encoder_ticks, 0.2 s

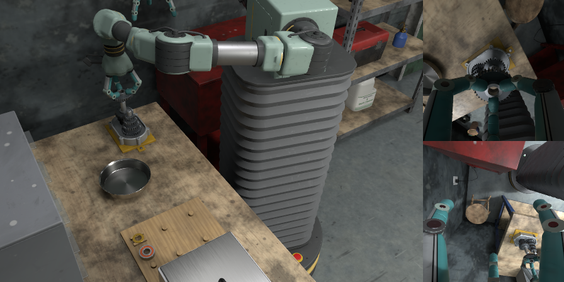R joints -21 128 27 116 -85 90 102, 388 -352 1186, 0 0 -100, 0 100 0, 142, tips 0 -82 147, 71 41 147, -71 41 147. L joints 97 2 -99 70 -112 102 -43, 546 -45 1052, -1 0 -100, 22 -98 0, 23, tips 0 20 132, 17 -10 131, -17 -10 131. Torso joints 446. Base. Camera 565 1104 1812, -20 -73 -65, -97 26 1
1804,3501,2353,3372,1084,3070,3206,142,0,-82,147,71,41,147,-71,41,147,3152,2073,927,2840,772,3211,1560,23,0,20,132,17,-10,131,-17,-10,131,446,0,0,2048

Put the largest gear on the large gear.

1803,3502,2354,3373,1084,3070,3207,142,0,-82,147,71,41,147,-71,41,147,3141,2067,926,2834,767,3199,1566,8,0,1,118,-8,5,108,8,5,108,446,0,0,2048
